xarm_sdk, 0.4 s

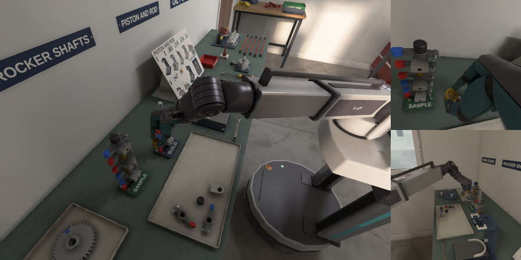R 720 459 215, 17 32 -93, 87 -49 0, 3, tips 15 30 122, 16 64 122, 7 32 71, -8 29 65, -17 31 57. Base. Camera 499 749 624, 22 -66 -72, -93 -36 4
arm.set_servo_cartesian([720.1, 458.8, 214.8, -179.8, -21.3, 60.6])
arm.set_gripper_position(26)
arm.move_thumb(14.8, 30.2, 122.0)
arm.move_index(15.8, 63.8, 122.5)
arm.move_middle(6.7, 32.3, 71.1)
arm.move_ring(-7.8, 29.0, 64.8)
arm.move_little(-17.1, 30.8, 57.1)
base.move(0.0, 0.0, 0.0)

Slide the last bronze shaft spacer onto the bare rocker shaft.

arm.set_servo_cartesian([754.4, 373.1, 280.1, -179.9, -21.3, 60.6])
arm.set_gripper_position(0)
arm.move_thumb(16.4, 43.4, 117.9)
arm.move_index(17.4, 52.6, 120.5)
arm.move_middle(6.6, 32.4, 70.2)
arm.move_ring(-7.8, 29.1, 63.9)
arm.move_little(-16.7, 30.8, 57.1)
base.move(0.0, -0.1, 0.0)
